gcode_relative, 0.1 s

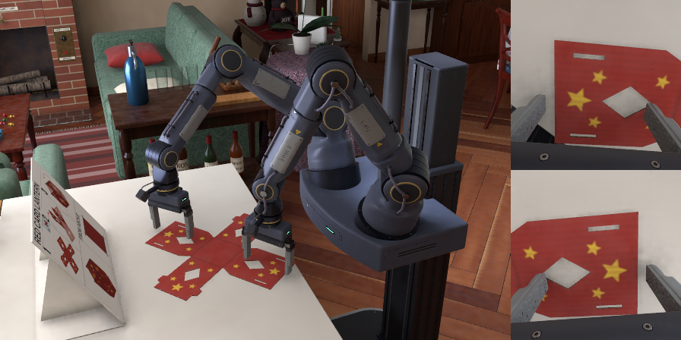R 557 -153 27, -2 4 -100, 59 -80 -4, 110. L 374 93 27, 2 -3 -100, 60 -80 4, 110. Base. Camera 815 1215 893, -31 -84 -45, -93 36 -3

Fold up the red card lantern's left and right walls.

T1 G91 G1 X-1.4 Y1.2 Z-3.6
T2 G91 G1 X0.7 Y-1.0 Z-3.7 A-0.2 B0.1 C0.0 S110.0
